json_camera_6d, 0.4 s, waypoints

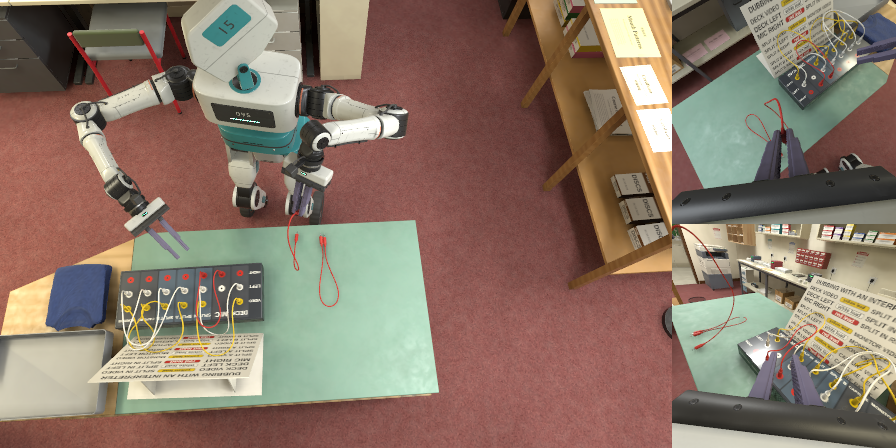R -479 84 1363, 62 75 25, -69 67 -28, 26. L -107 -42 1272, -22 68 70, -89 -43 15, 10. Base. Camera 1507, 2 -37 -93
{"right": {"position": [-0.479, 0.084, 1.363], "rotation": [0.371, -0.001, -0.929, -0.692, 0.667, -0.277], "gripper": 0.026}, "left": {"position": [-0.107, -0.042, 1.272], "rotation": [-0.400, 0.588, -0.702, -0.890, -0.431, 0.147], "gripper": 0.010}, "base": [0.000, 0.000, 0.000]}

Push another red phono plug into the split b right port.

{"right": {"position": [-0.479, 0.084, 1.363], "rotation": [0.371, -0.001, -0.929, -0.692, 0.666, -0.277], "gripper": 0.026}, "left": {"position": [-0.131, -0.070, 1.184], "rotation": [-0.467, 0.336, -0.817, -0.787, -0.579, 0.212], "gripper": 0.000}, "base": [0.000, 0.000, 0.000]}
